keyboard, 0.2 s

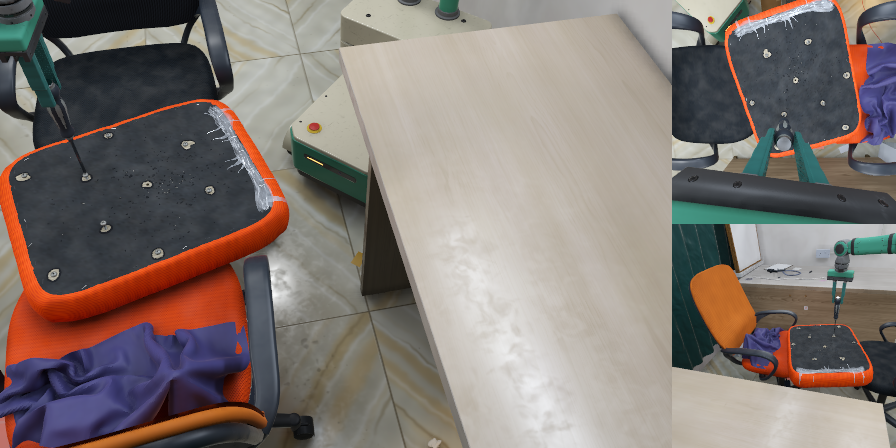R -513 810 923, 0 100 0, 4 0 -100, 35. Camera 1684, 1 79 61, 100 -1 0

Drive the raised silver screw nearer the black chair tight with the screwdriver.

> f1 q21 x9
